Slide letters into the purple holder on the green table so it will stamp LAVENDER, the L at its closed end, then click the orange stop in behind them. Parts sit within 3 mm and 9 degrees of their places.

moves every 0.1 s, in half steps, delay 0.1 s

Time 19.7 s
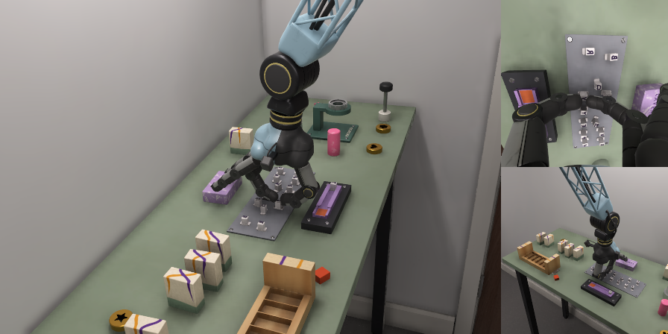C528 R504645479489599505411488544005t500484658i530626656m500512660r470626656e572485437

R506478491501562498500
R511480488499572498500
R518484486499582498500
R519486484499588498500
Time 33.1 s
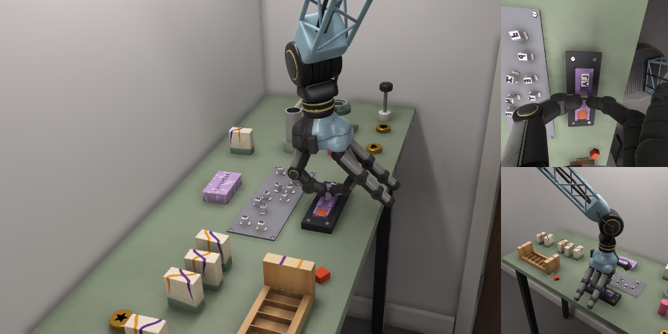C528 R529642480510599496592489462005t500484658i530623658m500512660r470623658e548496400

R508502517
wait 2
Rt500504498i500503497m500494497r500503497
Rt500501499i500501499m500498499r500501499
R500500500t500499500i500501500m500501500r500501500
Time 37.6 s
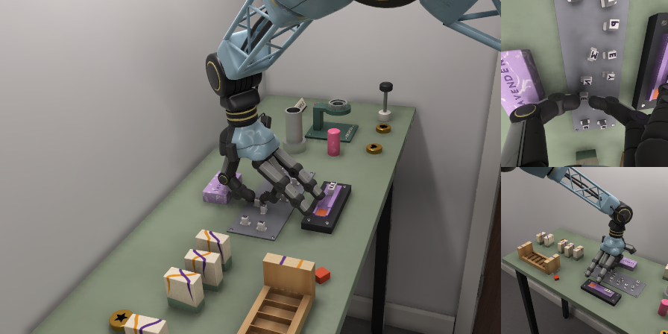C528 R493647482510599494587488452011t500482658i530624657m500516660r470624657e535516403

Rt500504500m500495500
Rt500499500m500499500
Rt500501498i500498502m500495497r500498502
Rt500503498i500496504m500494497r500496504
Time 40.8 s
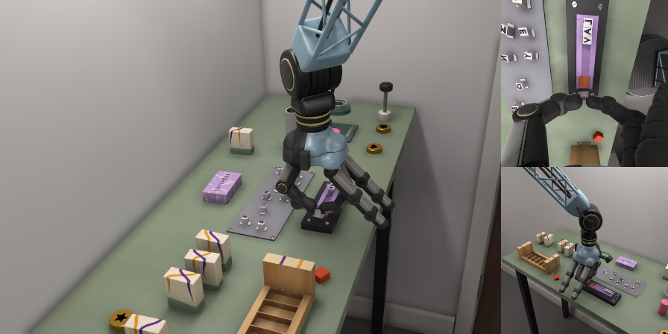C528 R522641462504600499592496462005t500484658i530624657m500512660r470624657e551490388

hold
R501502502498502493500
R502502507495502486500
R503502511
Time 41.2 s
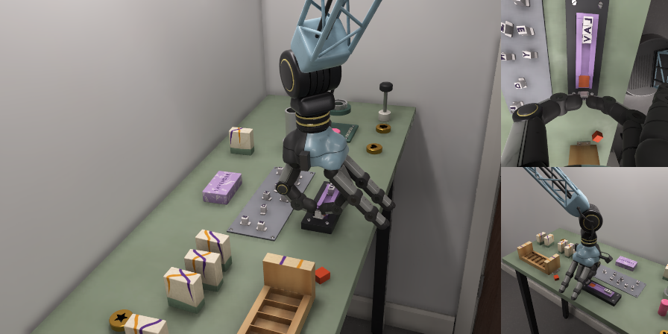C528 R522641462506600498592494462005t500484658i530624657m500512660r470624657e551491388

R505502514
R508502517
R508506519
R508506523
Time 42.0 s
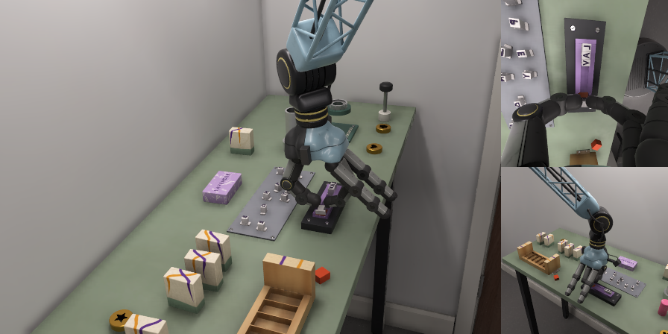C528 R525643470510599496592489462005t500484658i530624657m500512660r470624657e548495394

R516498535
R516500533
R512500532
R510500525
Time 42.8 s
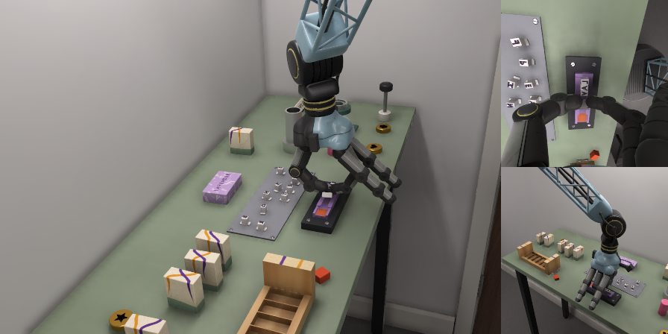C528 R530643481510599496592489462005t500484658i530624657m500512660r470624657e547496402

hold
hold
hold
R498500499
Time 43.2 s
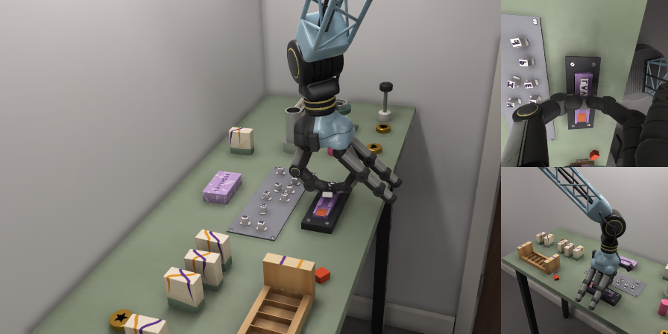C528 R530642481510599496592489462005t500484658i530624657m500512660r470624657e548496402

R499496498
R499488496
R500480494500498500500
R500480485500492500500
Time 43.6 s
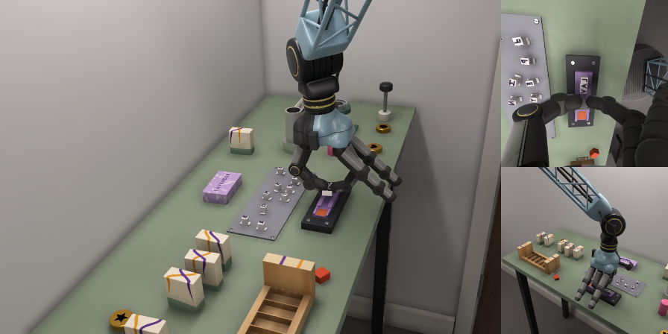C528 R530641481510599496592489462005t500484658i530624657m500512660r470624657e548495401

R497484472499484498500
R494488451499476498500
R493494432500472500500
R495500418500470500500
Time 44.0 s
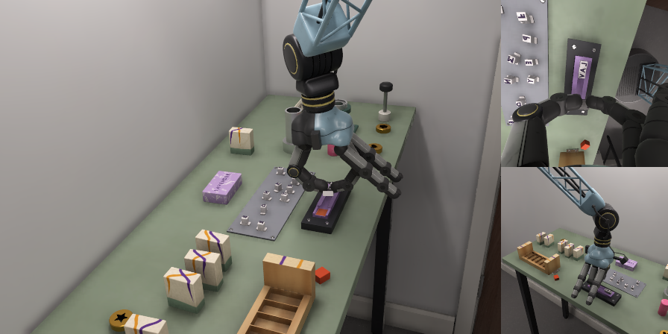C528 R529638473511599497596488475005t500484658i530624657m500512660r470624657e551492396

R493506416500470500500
R493512417501472498500
R495518424499472498500
R496524435498474499500
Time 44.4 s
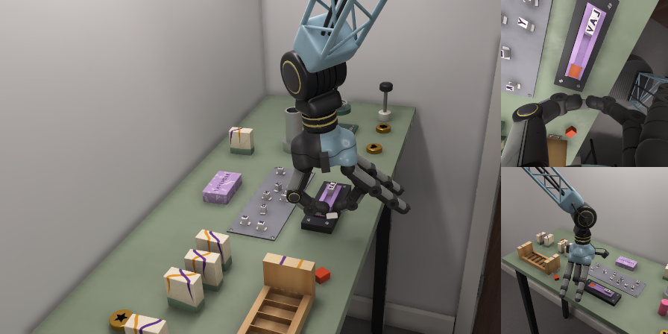C528 R528639455512599500599488496005t500484658i530624657m500512660r470624657e555486386

R495530449500478500500
R497532464500484500500
R498534477500488500500
R498526491498494499500
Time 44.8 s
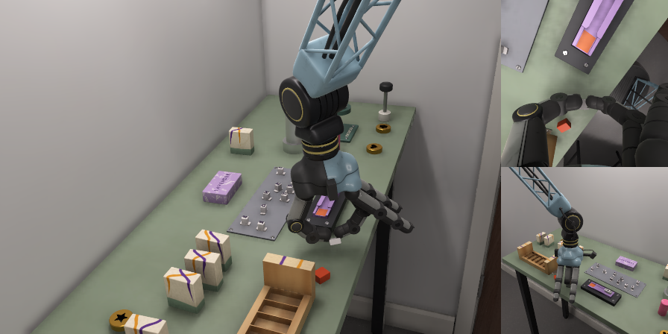C528 R527646445512599502599488511005t500484658i530624657m500512660r470624657e555487381

R501514498
R500504500500500500500
hold
R500500500
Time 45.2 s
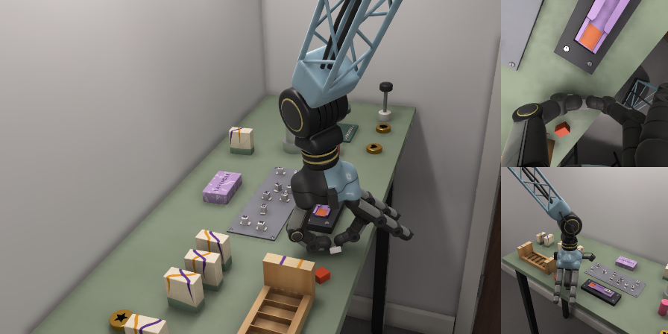C528 R527649445512599502598488513005t500484658i530624657m500512660r470624657e553489382

hold
Rt500504498m500494497
Rt500501499i500501499m500498499r500501499
Rt500499500i500501500m500501500r500501500
Rr500501500
Rt500498500m500502500
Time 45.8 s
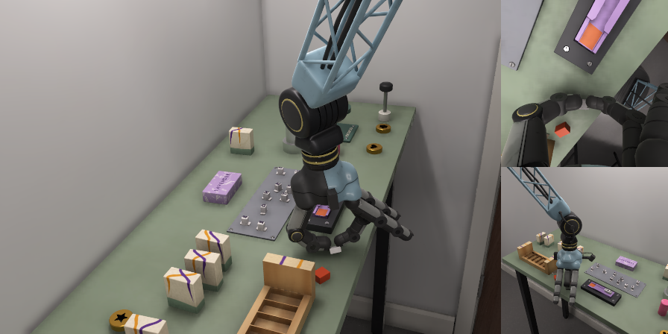C528 R527649445512599502598488513005t500484658i530624657m500512660r470624658e553489382

Rt500496500m500504500
Rt500495500m500506500
hold
hold
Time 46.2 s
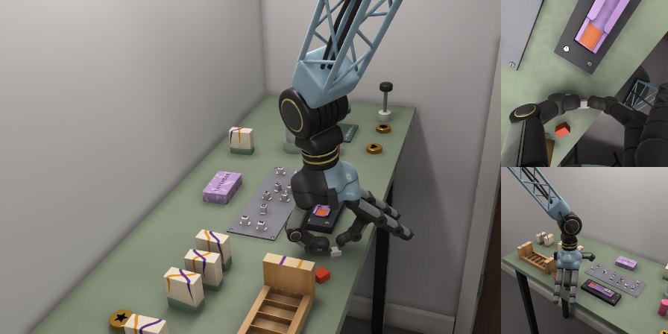C528 R527649445512599502598488513013t500480658i530625657m500517660r470625657e553489382

hold
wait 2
R500494500
R500488500
R500478500
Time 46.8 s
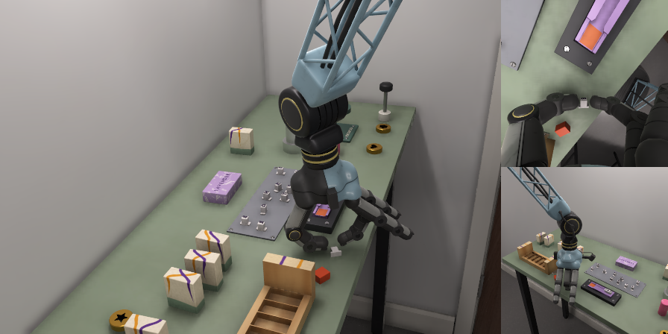C528 R527648445512599502598488512017t500479658i530625657m500519660r470625657e553488382

R500470500
R500466500
R500470500
R500482500
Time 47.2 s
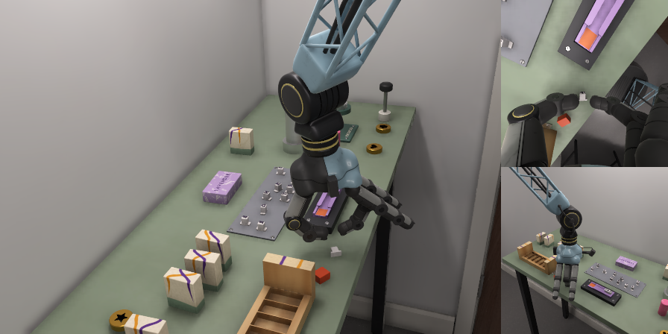C528 R527642445512599502598488513017t500479658i530625657m500519660r470625657e557485380

hold
hold
R500500500
R500498500496500499500t500501500m500499500
R501498498482500499500
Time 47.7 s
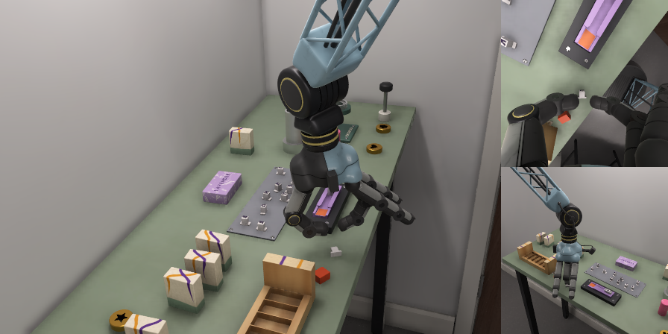C528 R527640445512599501598488513017t500479658i530625657m500519660r470625657e558484380

R501498498466502497500
R504502501455504497500e474528576
R502512499452504496500
R499524496455502497500
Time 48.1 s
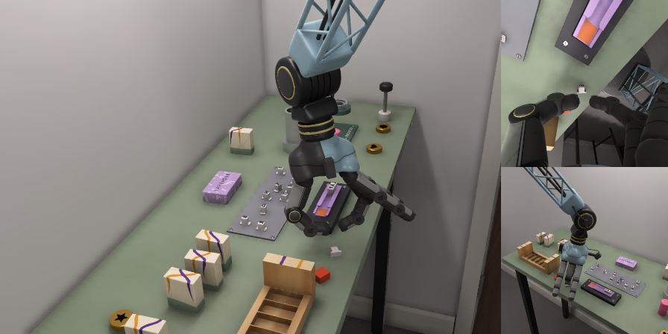C528 R527640444515596477598488514015t500480658i530625657m500518660r470625657e556486391

R500532500462502496500
R502524501476502498500
hold
hold
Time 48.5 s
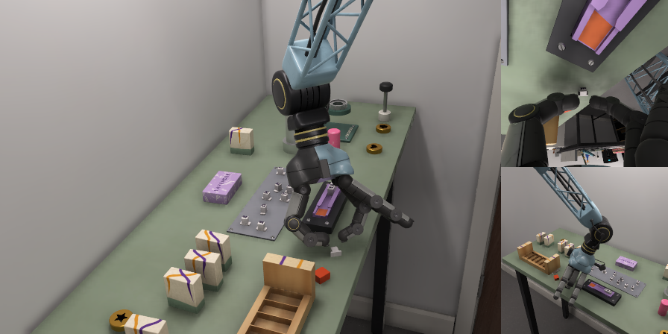C528 R527645443517589457598489515015t500480658i530625657m500518660r470625657e549495406

hold
R502508501
R502514501
R502516501500502500500
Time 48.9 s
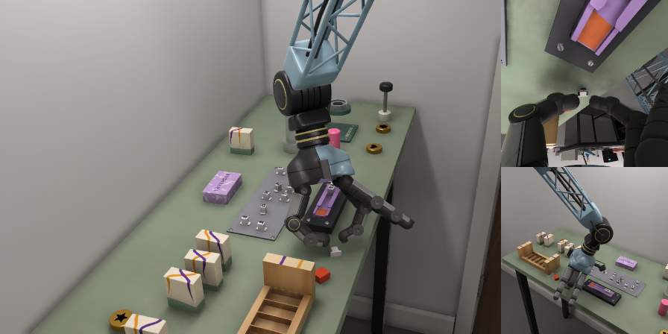C528 R527646443516588456598489515015t500480658i530625657m500518660r470625657e549496406

R500514500
R500510500
R500506500
hold
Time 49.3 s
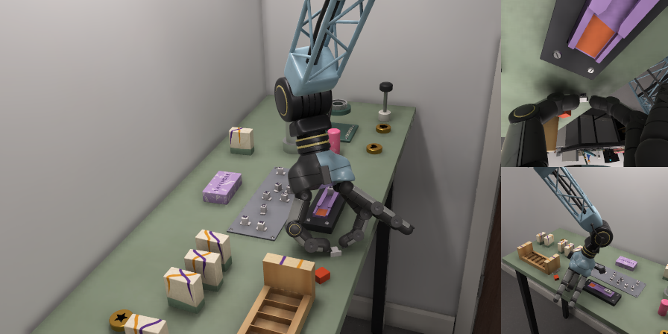C528 R527649443516588456598489514015t500480658i530625657m500518660r470625657e548497407

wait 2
Rt500503500m500496500
Rt500505500m500495500
Rm500495500
Rt500504500m500495500
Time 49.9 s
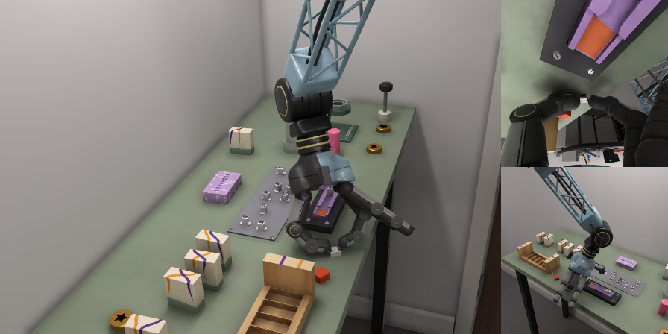C528 R527649443516589456598489514011t500482658i530625657m500515660r470625657e548498408

Rt500504500m500495500
Rt500501498i500499500m500495497r500499500
Rt500501498i500498502r500498502
Rt500503498i500496503m500494497r500498502
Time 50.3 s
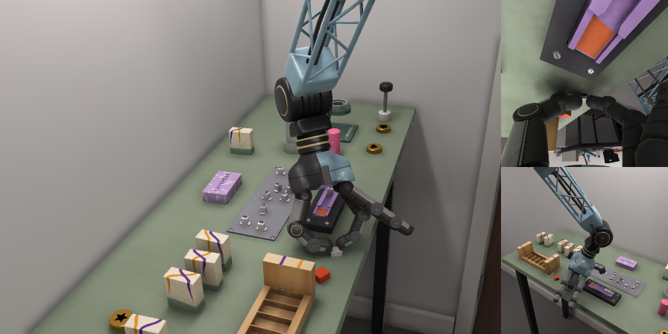C528 R527649443516589456598489514005t500484658i530624658m500512660r470623659e548497408

Rt500504498i500495504r500499501
Rt500505498i500495504m500493497r500498501
Ri500493505r500497502
Ri500507494r500506495
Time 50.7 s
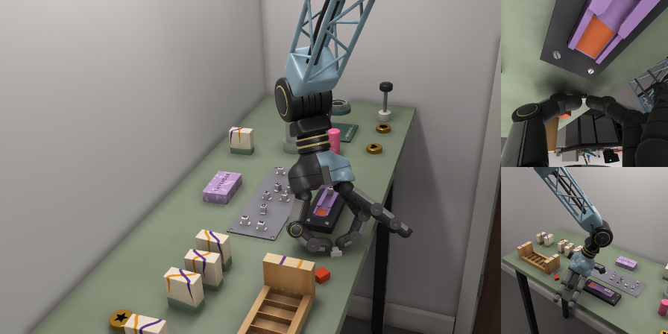C528 R527649443516589456598489514005t500484658i530619662m500512660r470620661e548497408

hold
hold
hold
hold
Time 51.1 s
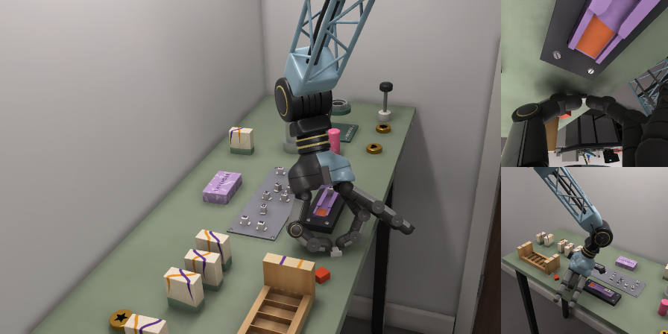C528 R527649443516589456598489514005t500484658i530626656m500512660r470626656e548497408

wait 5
R500494500
R500486500502500501500
R501478498514498502500
R501476496526496505500
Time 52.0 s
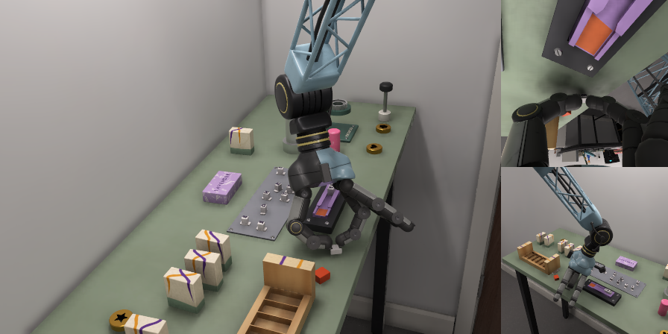C528 R527647443515589458598490514005t500484658i530626656m500512660r470626656e548496407

R501478496536496505500
R501484496542496505500e532456415
R499488496544494505500e534460416
R499490496546494506500e530470411
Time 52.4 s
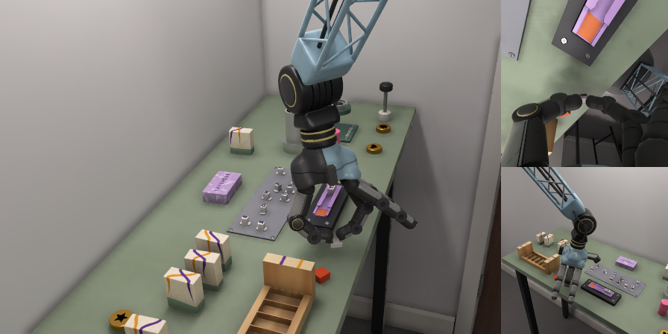C528 R527643443513598482598490514005t500484658i530626655m500512660r470626656e554488393

R501494498544496505500e521486402
R499498496542496505500
R499500496542496505500
R501500496542496505500
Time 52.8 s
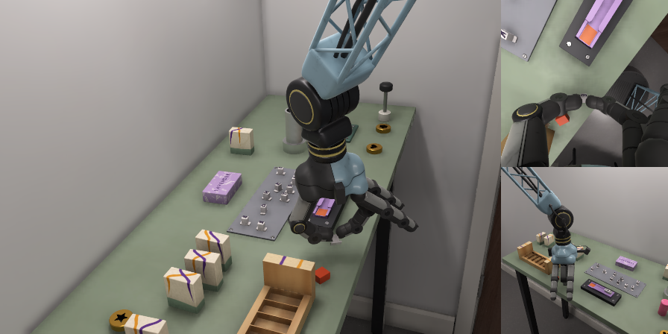C528 R527642443509599513598490514005t500484658i530626655m500512660r470626656e559484374

R501502496540496504500
R499506496540494504500
R501508498542494505500
R501510498542496507500
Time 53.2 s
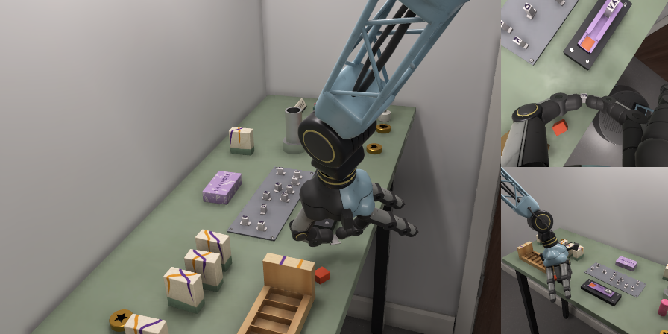C528 R527643443504592540598489515005t500484658i530626655m500512660r470626656e559490351

R499512498538496506500
R501514498532496504500
R501514498526498505500
R500512500520498503500
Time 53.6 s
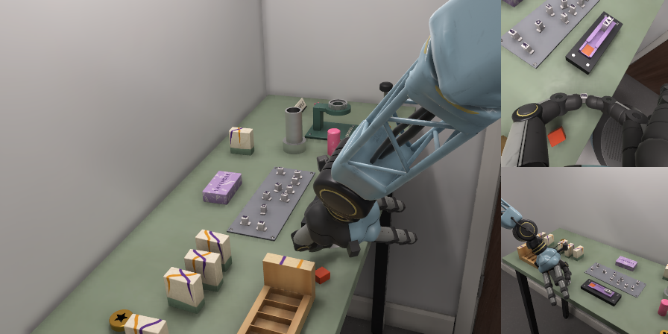C528 R527645443499579561598489515005t500484658i530626655m500512660r470626656e559508325

R500512500
R502510501
hold
hold
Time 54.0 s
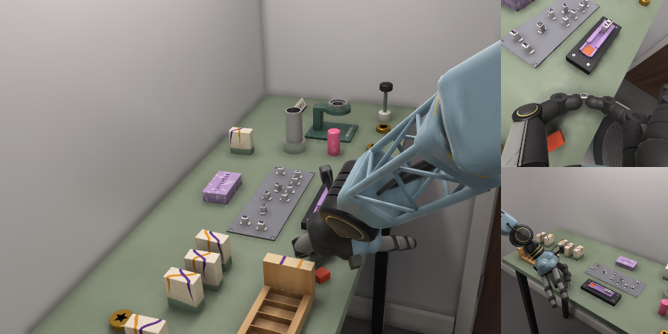C528 R527647443498575566598489515005t500484658i530626655m500512660r470626656e559518316

hold
Rt500503499m500496498
Rt500501500m500499500
Rt500499500m500501500
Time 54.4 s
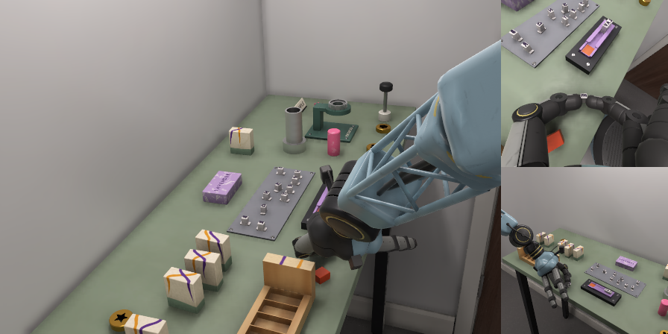C528 R527647443498575566598489515005t500484658i530626655m500512660r470626656e559518316

hold
Rt500498500m500502500
Rt500496500i500499501m500505500r500499500
Rm500505500r500499501
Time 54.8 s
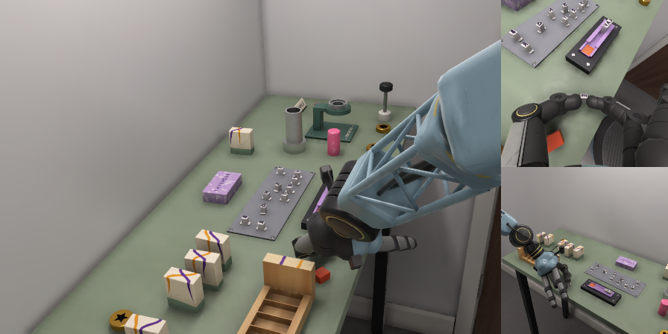C528 R527647443498575566598489515007t500483658i530626655m500513660r470626656e559518316

hold
hold
Rr500499501
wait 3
R500494500
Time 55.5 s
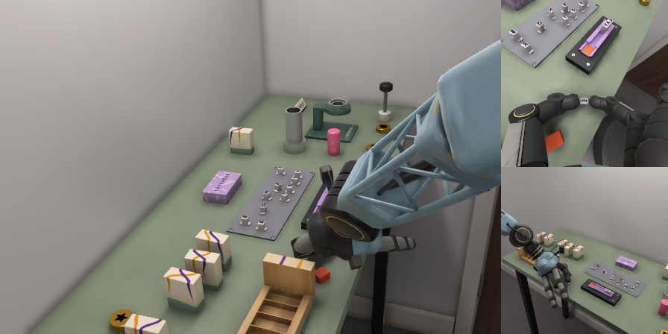C528 R527647443498575566598489515015t500480658i530625656m500518660r470625657e559518316

R500488500
R500482500
R499478502
R499478502490502499500
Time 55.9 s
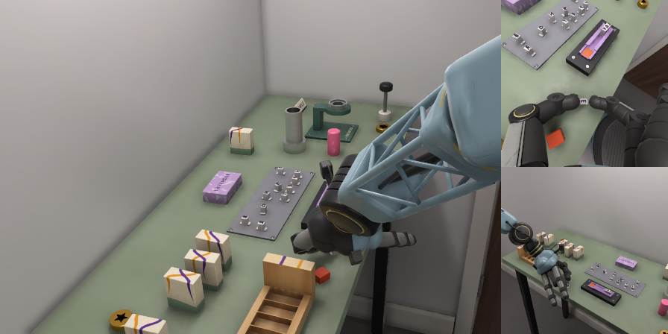C528 R527644443498575566598489515015t500480658i530625656m500518660r470625657e560517316

R499480502478504498500
R500484506468504498500e498396611
R501488504462504496500e500398626
R499490504459502498500e500414626
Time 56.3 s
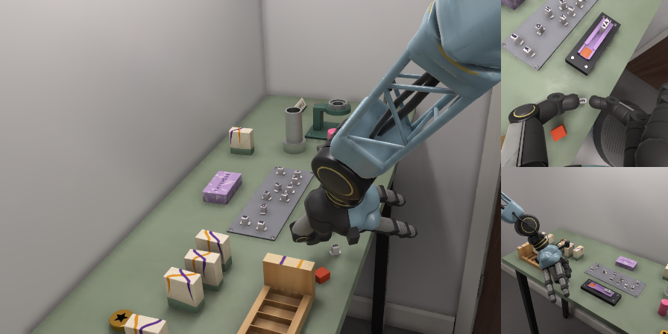C528 R527641443501585552599491514015t500480658i530625656m500518660r470625657e561503329

R499492504457502497500e498434617
R499494504457504497500e497448615
R499496504459504498500
R499498504463502499500
